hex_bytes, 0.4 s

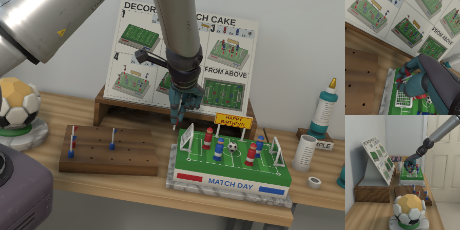R 69 406 911, -2 100 3, 28 -3 96, 6, tips 15 36 124, 24 56 125, 6 58 125, -10 41 60, -21 40 54. Camera 540, 6 40 91, 99 -15 0

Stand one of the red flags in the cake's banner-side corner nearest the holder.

6D19B07E08148282A6FFF800800800800800800800800800800800800800800800
